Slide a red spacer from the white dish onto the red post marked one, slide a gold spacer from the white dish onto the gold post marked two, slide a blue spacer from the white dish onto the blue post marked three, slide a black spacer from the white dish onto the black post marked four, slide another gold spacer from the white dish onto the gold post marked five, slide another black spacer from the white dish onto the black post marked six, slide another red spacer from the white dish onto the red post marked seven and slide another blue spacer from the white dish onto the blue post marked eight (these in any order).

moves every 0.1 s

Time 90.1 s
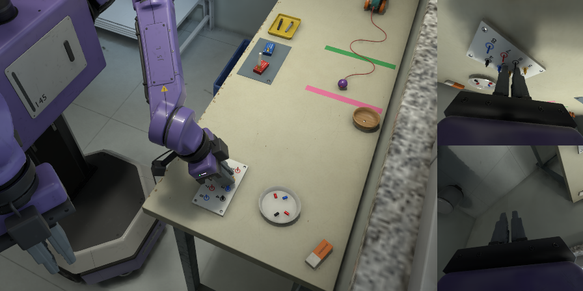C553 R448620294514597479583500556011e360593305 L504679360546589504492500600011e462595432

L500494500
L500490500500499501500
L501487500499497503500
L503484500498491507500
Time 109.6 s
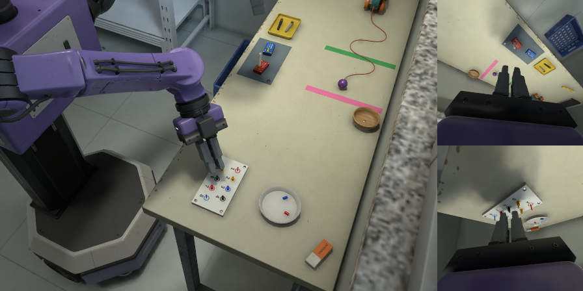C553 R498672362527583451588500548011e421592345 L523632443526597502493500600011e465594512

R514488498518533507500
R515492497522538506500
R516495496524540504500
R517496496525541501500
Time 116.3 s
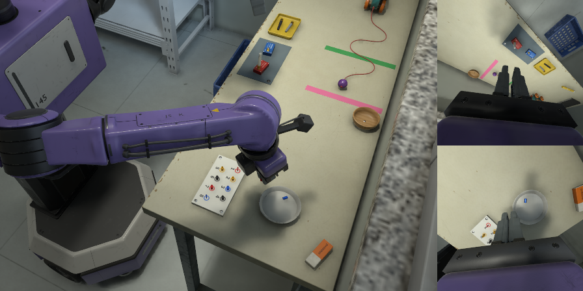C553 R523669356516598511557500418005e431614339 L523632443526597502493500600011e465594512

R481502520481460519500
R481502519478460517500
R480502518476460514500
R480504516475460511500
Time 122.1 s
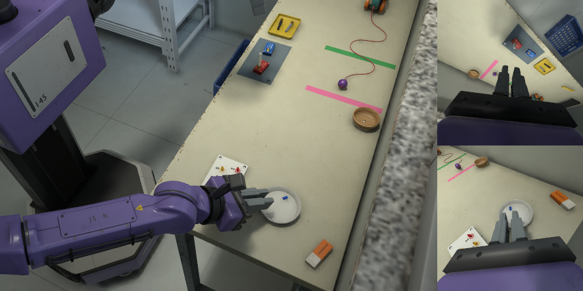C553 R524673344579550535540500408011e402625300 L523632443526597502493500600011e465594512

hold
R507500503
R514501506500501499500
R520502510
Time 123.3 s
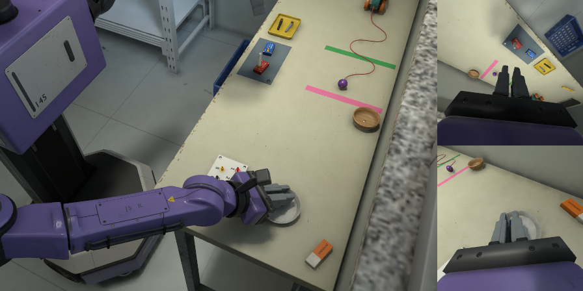C553 R536678349580550533538500408011e414629308 L523632443526597502493500600011e465594512

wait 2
R500501500
hold
R500501500500500500495
hold
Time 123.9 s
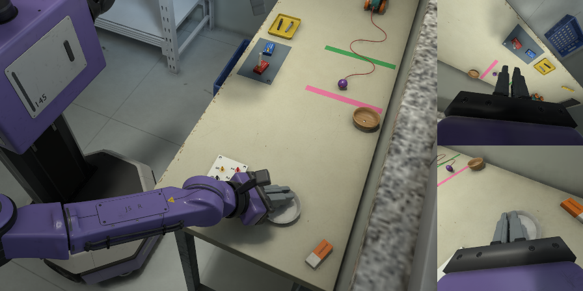C553 R536679349580550533538500407005e414629308 L523632443526597502493500600011e465594512

hold
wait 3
R500496500500500501505
R499491500
R497484500499497503500
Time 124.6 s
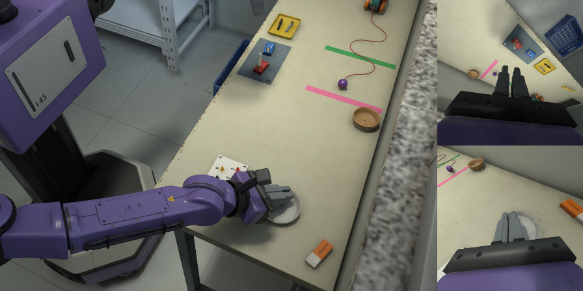C553 R535677349580550533538500408005e414629308 L523632443526597502493500600011e465594512

R494479501496492507500
R488477501493484513500
R482478502489476518500
R475482504485468522500
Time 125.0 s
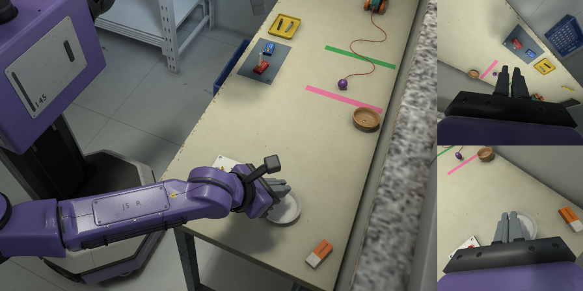C553 R531670349565565541554499416005e414628308 L523632443526597502493500600011e465594512

R471487506481464524500
R468492506477462523500
R466496506474461521500
R466499504472461518500
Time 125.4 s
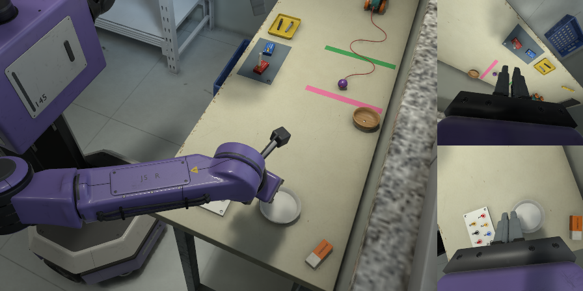C553 R521668351527587541585499447005e422621318 L523632443526597502493500600011e465594512

R465501503469462516500
R465502501467462512500
R464503500466462508500
R464504499466462504500
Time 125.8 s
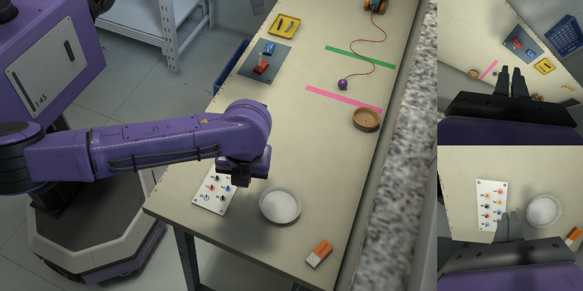C553 R510669352503599512599499489005e426613329 L523632443526597502493500600011e465594512

R464505498465462501500e486462509
R464506497465462497500
R465507496467463494500
R468509496471466491500
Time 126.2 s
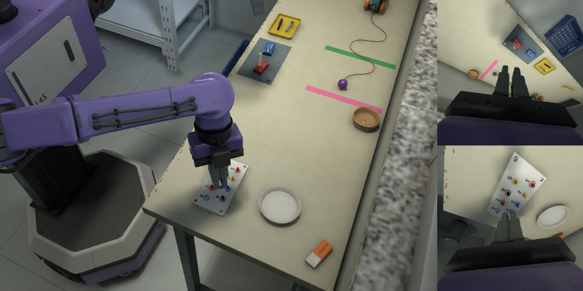C553 R498671352509597475595499532005e420600330 L523632443526597502493500600011e465594512

R473510497476470491500
R480510498483478492500
R487510499489486495500
R493508500495493497500
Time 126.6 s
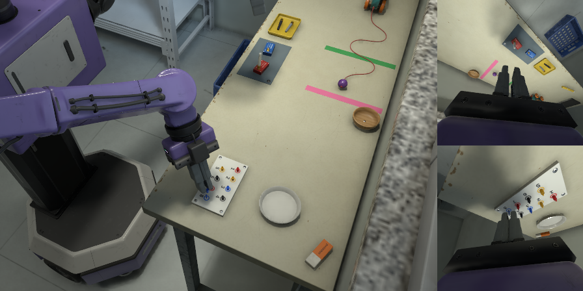C553 R491674351525589461584500554005e414594329 L523632443526597502493500600011e465594512

R497506500
R499503499499499499500
hold
hold
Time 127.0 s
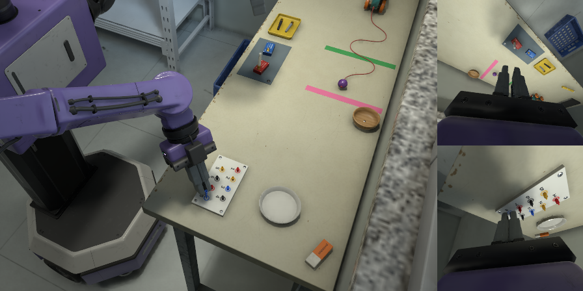C553 R491676351526588460583500556005e414593328 L523632443526597502493500600011e465594512

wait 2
R500501500
R500503500
R500505500
R500506500
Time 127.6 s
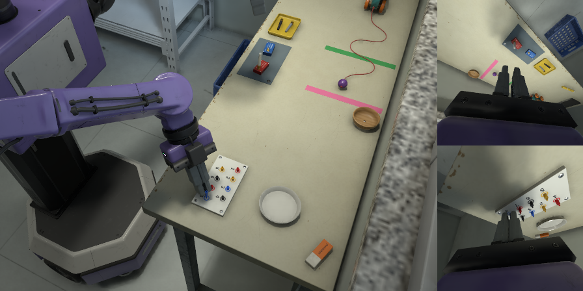C553 R491677351526588460583500556005e414594328 L523632443526597502493500600011e465594512

R500507500
R500507500
R500505500
hold
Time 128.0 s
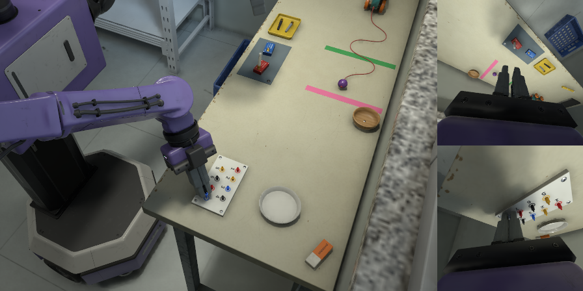C553 R491679351526588460583500556005e415595328 L523632443526597502493500600011e465594512

hold
hold
R500500500500500500514
R500500500500500500506
hold
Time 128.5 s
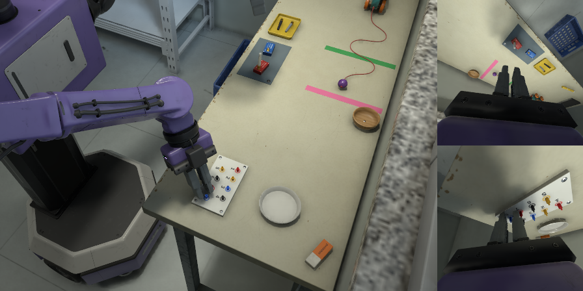C553 R491679351526588460583500556011e415595328 L523632443526597502493500600011e465594512

hold
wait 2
R500496500
R500492500
R500484500
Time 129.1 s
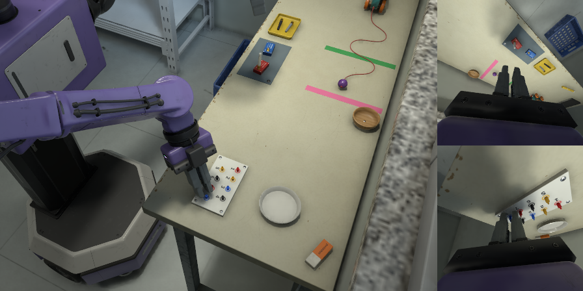C553 R491678351526588460583500556011e414594328 L523632443526597502493500600011e465594512

R499479500
R496474500501500501500
R492471500502500502500
R486471501504500503500
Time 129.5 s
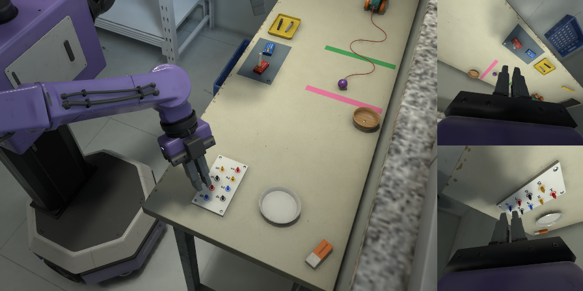C553 R490670351526589461583500556011e411591328 L523632443526597502493500600011e465594512

R482472501505500503500
R478474502506500504500
R477475501506500504500
R479478501505500504500
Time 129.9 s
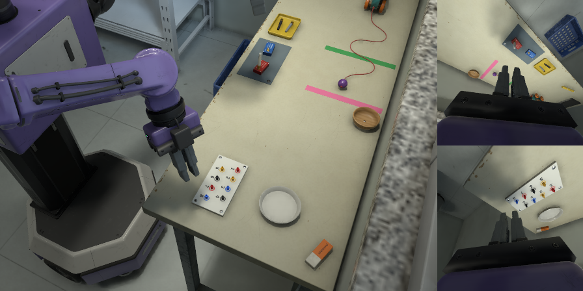C553 R484661352523592467583500556011e404588325 L523632443526597502493500600011e465594512

R483482501505500504500
R488488501
R493493501
hold
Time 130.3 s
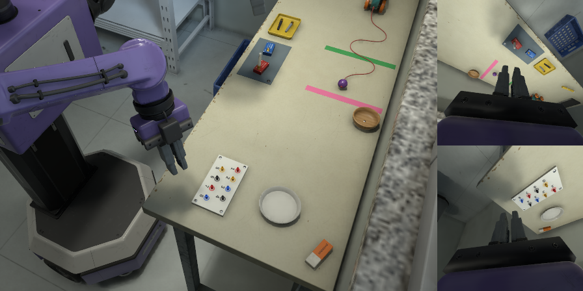C553 R479656352520594471583500556011e400586322 L523632443526597502493500600011e465594512

hold
hold
hold
hold
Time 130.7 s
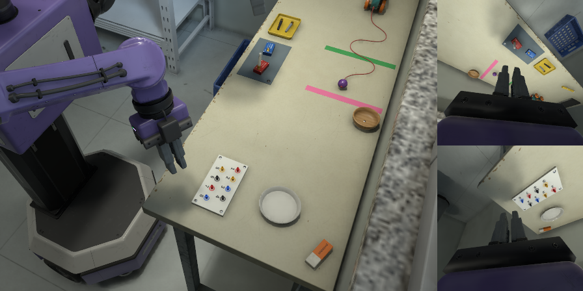C553 R479656352519594471583500556011e400586322 L523632443526597502493500600011e465594512

hold
hold
hold
hold
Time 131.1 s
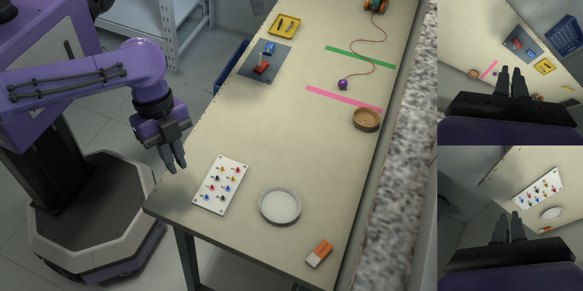C553 R479656352519594471583500556011e400586322 L523632443526597502493500600011e465594512

done
